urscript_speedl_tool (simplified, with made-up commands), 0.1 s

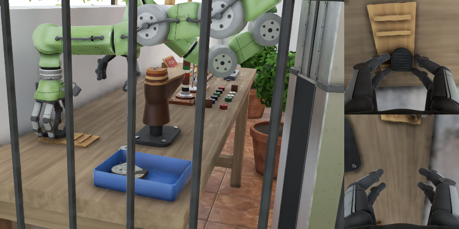R -175 265 1273, -30 95 0, -92 -29 27, 76, tips 19 -46 147, 18 46 147, -18 46 147, -18 -47 147. L -324 375 1085, 0 100 0, -35 0 -94, 51, tips 19 33 147, 18 -33 147, -18 -33 147, -18 34 147. Base. Camera 1195, 1 28 96, 100 -4 0

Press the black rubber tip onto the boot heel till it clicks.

right: speedl(in_tool([0.000, 0.000, 0.000, 0.00, 0.00, 0.00]), a=5)
right: rq_move(99)
right: set_thumb([0.000, 0.000, 0.000])
right: set_index([0.000, 0.000, 0.000])
right: set_middle([0.000, 0.000, 0.000])
right: set_ring([0.000, 0.000, 0.000])
left: speedl(in_tool([0.000, 0.000, 0.000, 0.00, 0.00, 0.00]), a=5)
left: rq_move(174)
left: set_thumb([0.000, -0.030, 0.000])
left: set_index([0.000, 0.021, 0.000])
left: set_middle([0.000, 0.021, 0.000])
left: set_ring([0.000, -0.026, 0.000])
set_base([0.000, 0.000, 0.00])
